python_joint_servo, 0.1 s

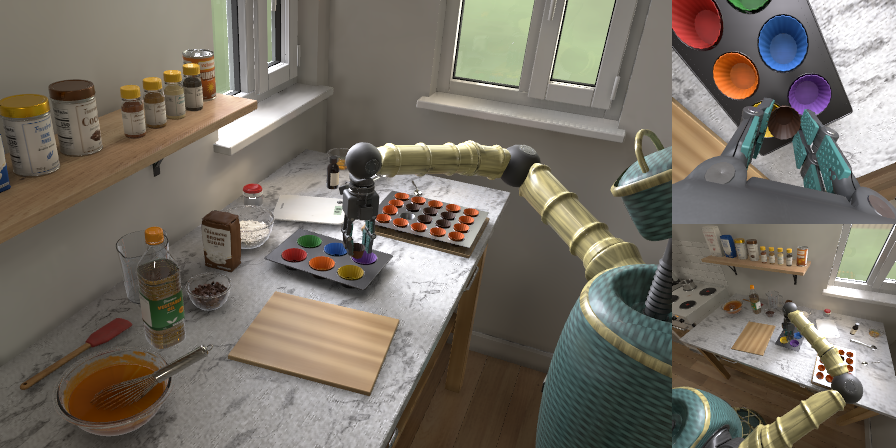R joints 107 36 90 97 105 98 -78, 745 -90 99, 0 1 -100, -63 -77 -1, 38. Torso joints 435. Base. Camera 18 1096 913, 49 -73 -48, -82 -57 4
arm.servo_j([1.866, 0.622, 1.574, 1.693, 1.834, 1.707, -1.366])
arm.gripper.move(0.038)
torso.move(0.435)
base.move(0.000, 0.000, 0.000)

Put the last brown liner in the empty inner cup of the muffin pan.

arm.servo_j([1.866, 0.717, 1.571, 1.700, 1.821, 1.732, -1.452])
arm.gripper.move(0.037)
